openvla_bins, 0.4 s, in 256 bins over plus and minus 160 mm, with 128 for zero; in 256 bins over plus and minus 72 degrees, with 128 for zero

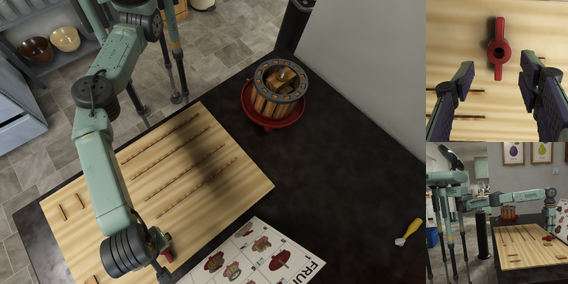R -149 285 626, 0 40 92, -78 58 -25, 52. Base. Camera 1551, 0 -41 -91

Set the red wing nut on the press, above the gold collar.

127 132 133 128 128 129 110 128 128 128
